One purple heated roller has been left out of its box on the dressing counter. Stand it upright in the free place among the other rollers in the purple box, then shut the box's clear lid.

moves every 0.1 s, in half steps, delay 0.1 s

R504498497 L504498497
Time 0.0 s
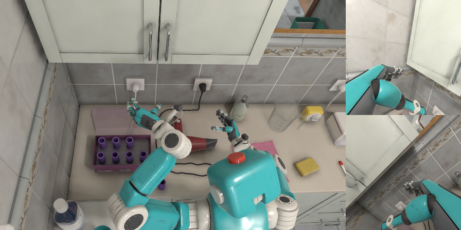C556 R554701382408487538537509593063t510492581i514569582m503570583r492570580l481569568e613742358 L495659367497540592598520494063t510508581i514431582m503430583r492430580l481431568e487679299

R502492496e477516493 L504492497e508488493
R502478496e435532478 L503478495e518468478
R502464496e412526466 L503464495e524450472
R502458496e410508460 L503456495e525442474
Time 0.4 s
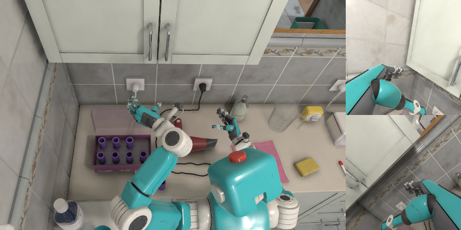C556 R554696382408487537536509593063t510492581i514569582m503570583r492570580l481569568e602746354 L495655367497540592598520494063t510508581i514431582m503430583r492430580l481431568e490673295

R504462497e417494455 L502460496e521446482
R503474499e424494456 L503474499e516460486
Re441500465 Le514480491
hold
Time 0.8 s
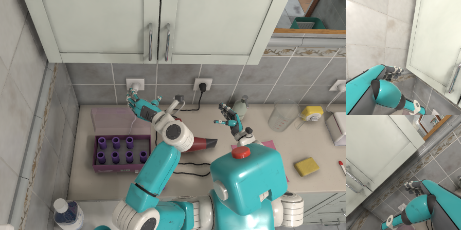C556 R554691382408487537537509593063t510492581i514569582m503570583r492570580l481569568e586746345 L495649367497540592598520494063t510508581i514431582m503430583r492430580l481431568e494664291

hold
hold
hold
hold
L502504501500502496500
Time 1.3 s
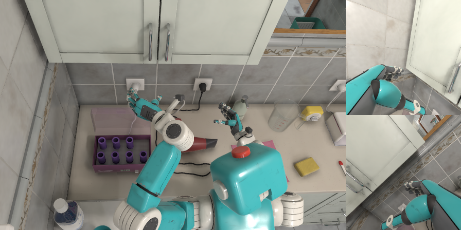C556 R554691382408487538537509593063t510492581i514569582m503570583r492570580l481569568e585746345 L495649367497540592598520494063t510508581i514431582m503430583r492430580l481431568e494665291

L503518513499508484500
L503534524499514472500
L505548534497518458500
L508562540496520442500
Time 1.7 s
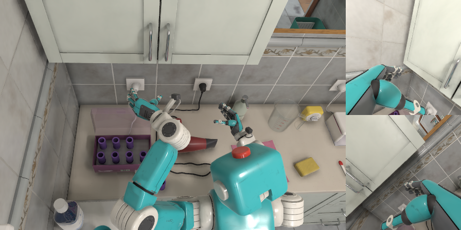C556 R554691382408487538537509593063t510492581i514569582m503570583r492570580l481569568e585746345 L495655371510540591599505487063t510508581i514431582m503430583r492430580l481431568e490667295

L514576543495522427500
L518586543492522415500
L524592541489518400500
L530596538484512383500
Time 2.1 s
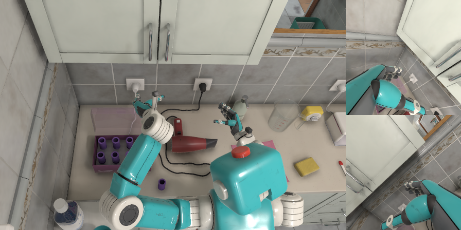C556 R554691382408487538537509593063t510492581i514569582m503570583r492570580l481569568e585746345 L499672381545527585582449473063t510508581i514431582m503430583r492430580l481431568e480677302

L531598532479506372500
L530596525472498362500
L527594518463490355500
L519592512455484348500
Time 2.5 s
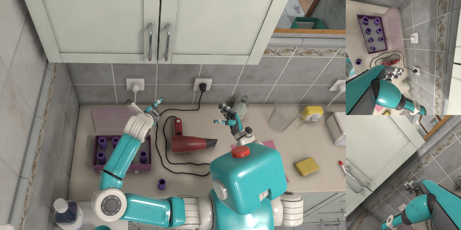C556 R554691382408488538537509593063t510492581i514569582m503570583r492570580l481569568e585746345 L505692388554488583499401486063t510508581i514431582m503430583r492430580l481431568e473696308

L510592507448476345500e492614503
L499596502441470341500e506618489
L489602494433466342500e517614475
L484610487431464342500
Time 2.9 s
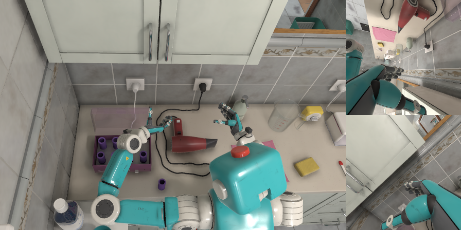C556 R554691382408488538537509593063t510492581i514569582m503570583r492570580l481569568e585746345 L505713391513483598406465506063t510508581i514431582m503430583r492430580l481431568e473721306

L482618479431460347500
L484624469431458354500
L490628459435458360500
L497626449439456369500
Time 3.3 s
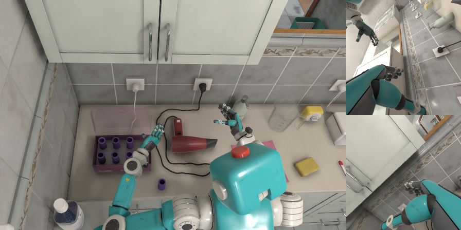C556 R554690382408487538537509593063t510492581i514569582m503570583r492570580l481569568e585746345 L500741386492537593432566468063t510508581i514431582m503430583r492430580l481431568e484740294

L504618439444454378500
L513608435448454387500
L518596435455454400500
L521582437462458413500e559512456
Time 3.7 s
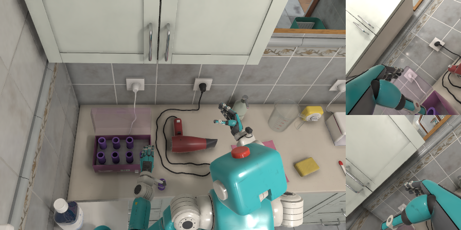C556 R554690382408487538537509593063t510492581i514569582m503570583r492570580l481569568e585746345 L502767373515570570518568429063t510508581i514431582m503430583r492430580l481431568e500749282

L524568440467462424500e548502464
L525554448471466438500e542500470
L522540457477472452500e536500478
L518528469485480468500e525500486
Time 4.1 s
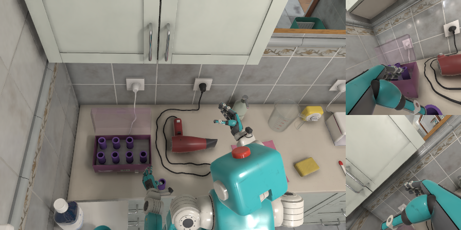C556 R554691382408487538537509593063t510492581i514569582m503570583r492570580l481569568e585746345 L507781361535571560566527430063t510508581i514431582m503430583r492430580l481431568e510749275

L513516480490488479500e514498491
L506506489
hold
L501498498500500500500
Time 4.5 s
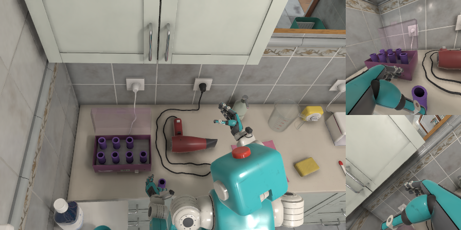C556 R554690382408487538537509593063t510492581i514569582m503570583r492570580l481569568e585746345 L509785357540570559574514434063t510508581i514431582m503430583r492430580l481431568e512748273

L503498499
Lt500498501i500502501m500502500r500502500l500502501
L505508503t500495501i500505501m500505500r500505500l500504502
L510522507m500505500r500505500
L514534512t500495500i500505500m500505500r500505500l500501501
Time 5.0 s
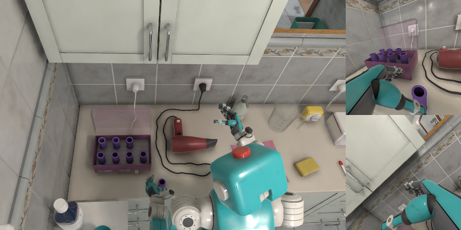C556 R554690382408487538537509593063t510492581i514569582m503570583r492570580l481569568e585746345 L510786358540570559574513434060t510504582i514434583m503433583r492433580l481434569e513750275

L515542515t500496500i500504500m500505500r500505500l500501500
L513538514t500496500m500505500r500505500l500501501
L511528510t500496500i500504500m500505500r500505500l500502501
L507516504t500496500m500505500r500505500l500509503
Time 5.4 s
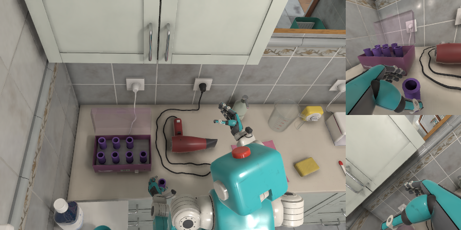C556 R554691382408487538537509593063t510492581i514569582m503570583r492570580l481569568e585746345 L512794361540570559574514434050t510499582i514439583m503440583r492439580l481435570e517754279

L504506500t500496500i500503500m500505500r500505500l500503501
Lt500496500i500503500m500505500r500505500l500503501
L504498497502500501500t500496500i500504500m500505500r500505500l500506500
Lt500496500m500505500r500505500
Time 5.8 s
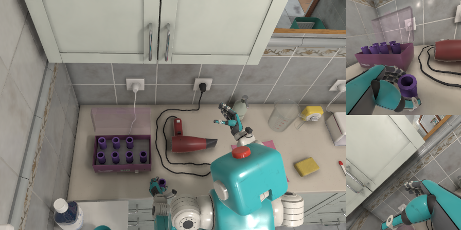C556 R554690382408487538537509593063t510492581i514569582m503570583r492570580l481569568e585746345 L513796361540570559574514434040t510494582i514443583m503446583r492446580l481441572e517754280

L501498498t500496500i500504500m500505500r500505500
Lt500496500i500504500m500505500r500505500l500505500
Lt500496500i500504500m500505500r500505500l500506500
Lt500501500i500505500m500501500r500505500
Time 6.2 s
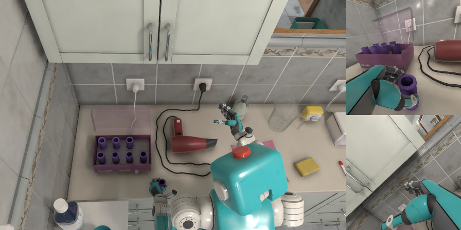C556 R554690382408487538537509593063t510492581i514569582m503570583r492570580l481569568e585746345 L513796361540570559574514434031t510491582i514448583m503451583r492452580l481449572e517754280

L502484501t500501500i500506500r500505500l500505500
L500464504500498500500i500506500r500505500l500505500
L492446520497492501500t500498500i500503500m500501500
L482434540497486501500t500490499i500503499m500502499r500501500
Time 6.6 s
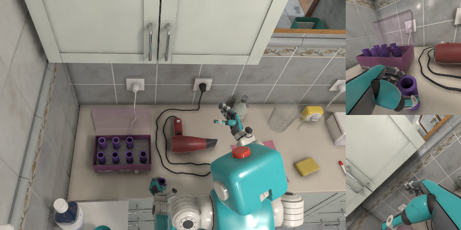C556 R554690382408487538537509593063t510492581i514569582m503570583r492570580l481569568e585746345 L512791363539570560574514435030t510493582i514454583m503452583r492458580l481456572e517754280

L475428552499482502500t501486498i500504499m500503499e485518542
L474426559499482502500t501486498i500505498m500503499r500502499e478520556
L471432564499480502500i500507498m500504499r500503499e483522572
L467440568499478502500t500487498
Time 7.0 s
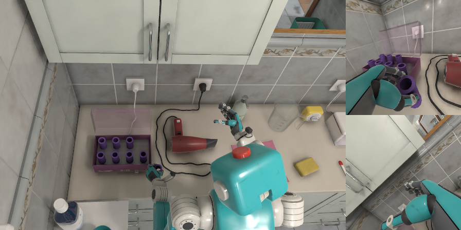C556 R554691383408487538537509593063t510492581i514569582m503570583r492570580l481569568e585746345 L506776375531571563582514445027t511490582i514453583m503452583r492458580l481457572e513758291

L464454574497476501500
L463468580497476501500t500486497
L464482583499478502500t500485497i499508498
L463496580499478502500t500483496i499509498m500505499r501503499e499486594
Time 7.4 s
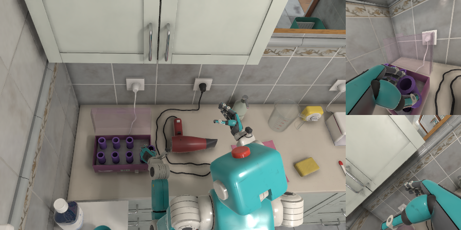C556 R554691383408487538537509593063t510492581i514569582m503570583r492570580l481569568e585746345 L498767392519573566591513460027t511490582i514453583m503453582r491458580l481457572e514760313

L470504566499482502500t500482496e494480576
L478506547499486502500e494480555
L487504525499492502500e493486535
hold
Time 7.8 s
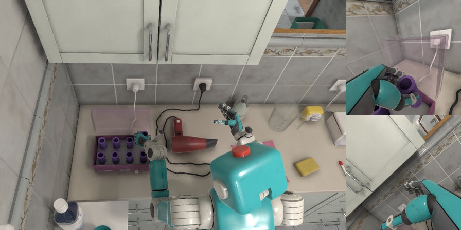C556 R554690383408487538537509593063t510492581i514569582m503570583r492570580l481569568e585746345 L491769406510574567595514471027t511490582i513453583m502453583r492458580l481457572e512756324

hold
L504498497
hold
L503502499497500501500
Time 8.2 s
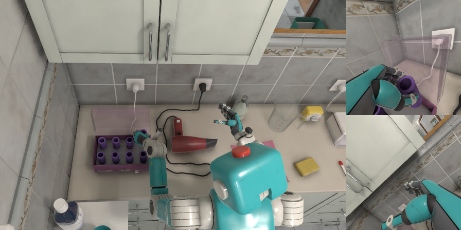C556 R554690382408487538537509593063t510492581i514569582m503570583r492570580l481569568e585746345 L491769406509574567595514471027t511490582i513453583m502453583r492458580l481457572e512756325

L504512497490500502500
L504524497484500501500
L503540499482500500500
L503550499484500501500
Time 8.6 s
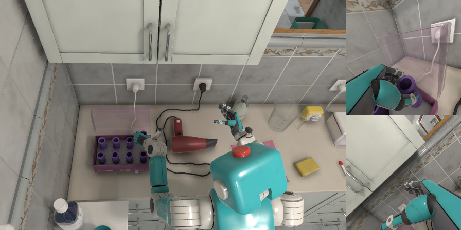C556 R554690382408487538537509593063t510492581i514569582m503570583r492570580l481569568e585746345 L491774406509580559595511470027t511490582i513453583m502453583r492458580l481457572e512756327

L504550497490500502500t499483496m501505498
L502544496
L502534496
L502520496
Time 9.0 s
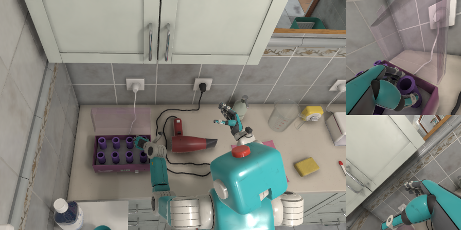C556 R554691382408487538537509593063t510492581i514569582m503570583r492570580l481569568e585746345 L491785406509583556595511469027t510490582i513454583m503453582r492458580l481457572e514756327

L504508497
hold
hold
L501498498t498484497r500503499
L501496498t499493499i500504499m500502499r500501500
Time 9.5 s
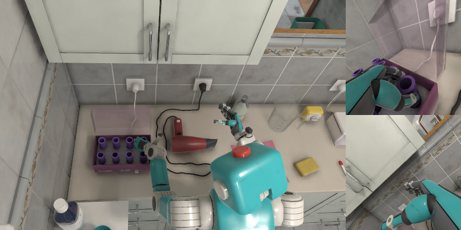C556 R554690382408487538537509593063t510492581i514569582m503570583r492570580l481569568e585746345 L491786406509583556595511469027t511490582i513453583m503453582r492458580l481457572e514756328

L502494496t500501500i500499500m500499500r500499500
L500488496t500502500i500497500m500497500r500497500l500497500
L500472496t500504500i500495500m500495500r500495500l500495500
L502452496499502502500t500511499i500486499m500488500r500483500l500485500
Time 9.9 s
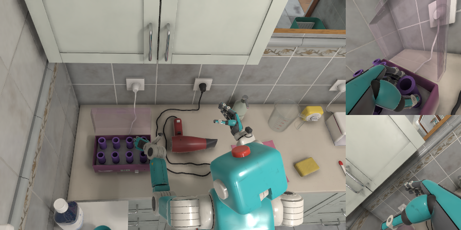C556 R554691383408487538537509593063t510492581i514569582m503570583r492570580l481569568e585746345 L491783406509583556595511469032t510492582i513450583m503450582r492455580l481455572e514756327

L504434497500510509500t500511500i500485500m500487501r500484501l498481498
L505424496501516516500t500507500i500489500m500490500r500486500l500487498
L503432495500522522500i500496500r500493499l501495498e468492497
L502444496501524525500l502498499
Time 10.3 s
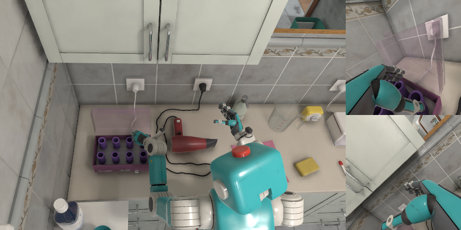C556 R554691382408487538537509593063t510492581i514569582m503570583r492570580l481569568e585746345 L491769406506584554589520459056t510503582i514436583m503437583r492437581l481438571e509755326

L502450496501526525500l501498499
L502452496501526525500
L503454499500526527500
L504458502500526527500
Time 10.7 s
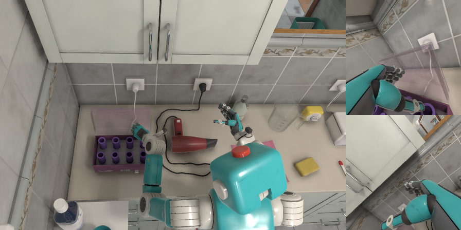C556 R554690382408487538537509593063t510492581i514569582m503570583r492570580l481569568e585746345 L491758406500584554574536443056t510502582i514436583m503436582r492436580l482436570e502753325

L503464508501526525500
L501470516501524525500
L500478527501524525500
L500486534501526525500
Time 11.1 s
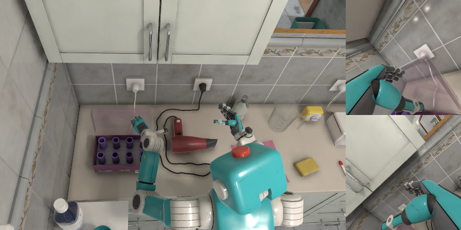C556 R554690382408487538537509593063t510492581i514569582m503570583r492570580l481569568e585746345 L490752410494584554554549431056t510502582i514436583m503436582r492436580l482436570e497748327

L500496543500526527500
L500504552501526525500
L500508556501526525500
L500514552501522523500
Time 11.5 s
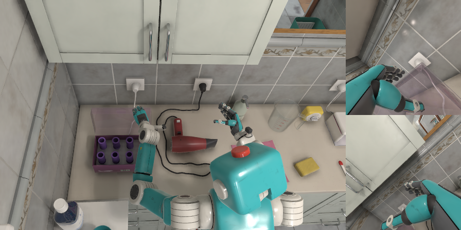C556 R554691382408487538537509593063t510492581i514569582m503570583r492570580l481569568e585746345 L490753421489582556529556423056t510502582i514436583m503436582r492436580l482436570e496743334

L501524537501514516500
L502528519501508507500
L503518506501504503500
hold
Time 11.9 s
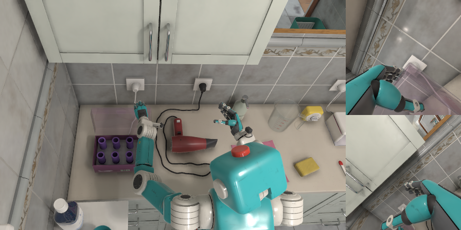C556 R554691382408487538537509593063t510492581i514569582m503570583r492570580l481569568e585746345 L489758427487581557518559421056t510502582i514436583m503436582r492436580l482436570e498740339

hold
L503498495
L504498493
L504494479500498500500
L503490463503498499500
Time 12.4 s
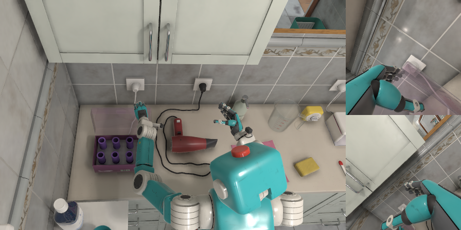C556 R554691382408487538537509593063t510492581i514569582m503570583r492570580l481569568e585746345 L489758427487581557519559421056t510502582i514436583m503436582r492436580l482436570e498741338

L504486444504496500500
L508486428504494502500
L510492415504494502500e480522431
L510500411504494502500
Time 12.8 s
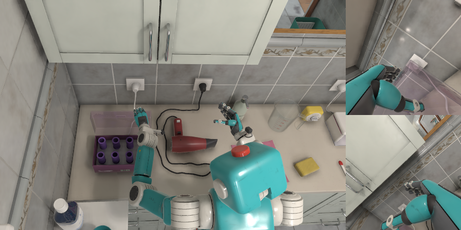C556 R554690382408487538537509593063t510492581i514569582m503570583r492570580l481569568e585746345 L490756414484580559521561423056t510502582i514436583m503436582r492435580l482436570e493747324

L510512411504492502500r500501501
L509524412506492501500
L509536417506494501500
L510548424504494502500r500502500
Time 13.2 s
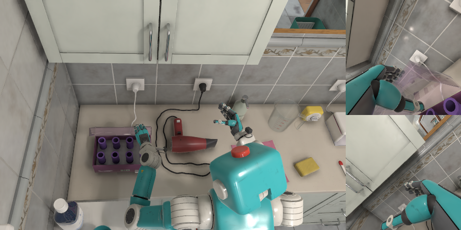C556 R554690382408487538537509593063t510492581i514569582m503570583r492570580l481569568e585746345 L492760395480577561524564427056t510502582i514436583m503436582r492435581l482436570e495752306

L508560432504492502500r500502500
L508566441505492503500r500502500
L506566454505492503500
L506560467504494502500
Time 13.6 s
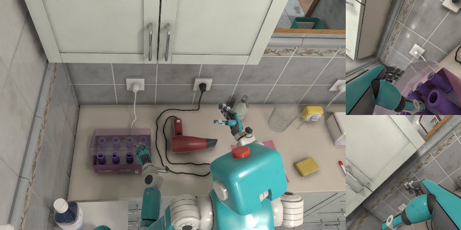C556 R554690382408487538537509593063t510492581i514569582m503570583r492570580l481569568e585746345 L493773382476574562527567431056t510502582i514436583m503436582r492436580l482436570e510758293

L505548478502496501500r500500499
L503536486502496501500r500499500
L502520492
L505508496
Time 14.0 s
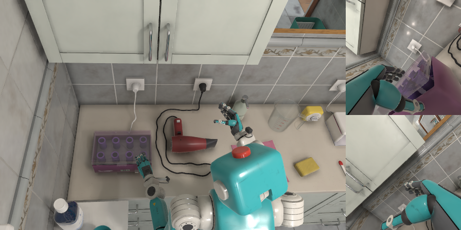C556 R554691382408487538537509593063t510492581i514569582m503570583r492570580l481569568e585746345 L493782378473573563529568433056t510502582i514436583m503436582r492436580l482436570e520760293

L504504497
L501502498
L501500498
L503502499
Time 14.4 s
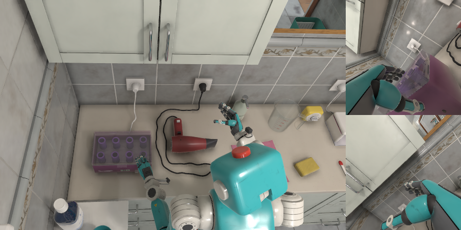C556 R554690382408487538537509593063t510492581i514569582m503570583r492570580l481569568e585746345 L493783377473573563529568433056t510502582i514436583m503436582r492436580l482436570e521760293

hold
L501502498
L501502498
L501502498
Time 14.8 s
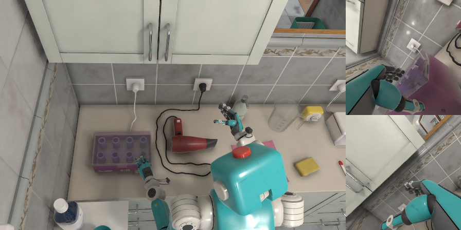C556 R554690382408487538537509593063t510492581i514569582m503570583r492570580l481569568e585746345 L493784377473573563529568433057t510502582i513435583m503436582r492436580l482436570e522760293

L501502498i501502500
Lm499501501
hold
Lm499502501
L501498498t500505499i500498501m500496501r500494500l499496498
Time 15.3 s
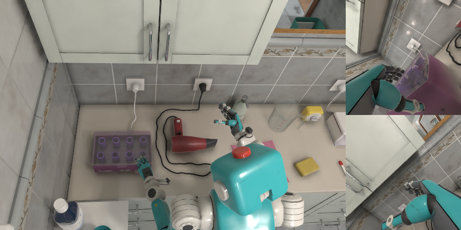C556 R554690382408487538537509593063t510492581i514569582m503570583r492570580l481569568e585746345 L493784377473573563529568433058t510502582i514435582m502435583r492435580l482436570e522760293

L501484494i500497500m500495500
L500466487i500496499m500495500
L503446477l500498499e450482465
L504432471m501500500e446474461
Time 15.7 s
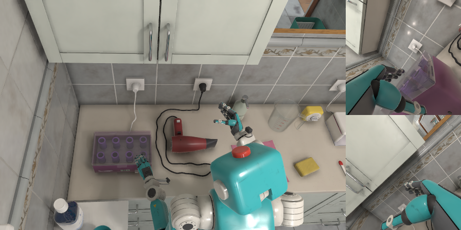C556 R554691383408487538537509593063t510492581i514569582m503570583r492570580l481569568e585746345 L493777375473573563529568433063t510507581i514433583m502429583r492430580l481432568e516758288

L504428466m500501500e451472464
L503432468e458472469
L505444473e467476476
L505458482e478482486
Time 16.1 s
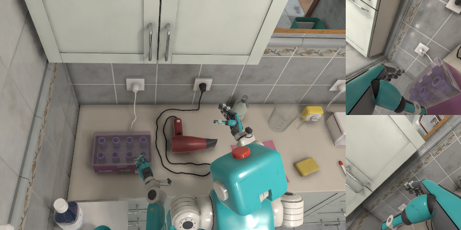C556 R554690382408487538537509593063t510492581i514569582m503570583r492570580l481569568e585746345 L494763369473573562529568433063t510507581i514433583m502430583r492430580l481431567e507752281

L503478490
L503492495
hold
hold
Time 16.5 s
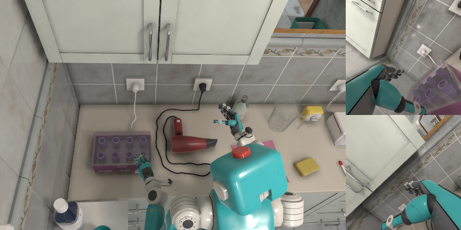C556 R554691382408487538537509593063t510492581i514569582m503570583r492570580l481569568e585746345 L494761367473573563529568433063t510507581i514432583m502430583r492430580l481431567e506750280

hold
hold
L502498496
hold
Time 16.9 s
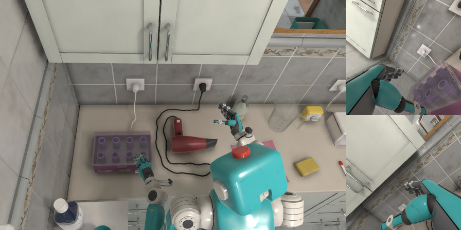C556 R554690382408487538537509593063t510492581i514569582m503570583r492570580l481569568e585746345 L494761367473573563529568433063t510507581i514432582m502430583r492430580l481431567e506750280

hold
hold
hold
hold
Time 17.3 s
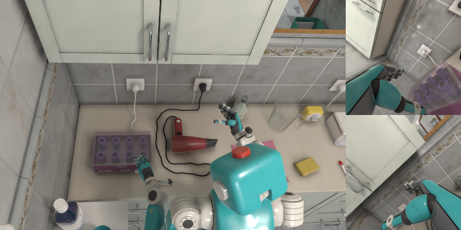C556 R554690382408487538537509593063t510492581i514569582m503570583r492570580l481569568e585746345 L494761367473573563529568433063t510507581i514431582m502430583r492430580l481431567e506750280

done
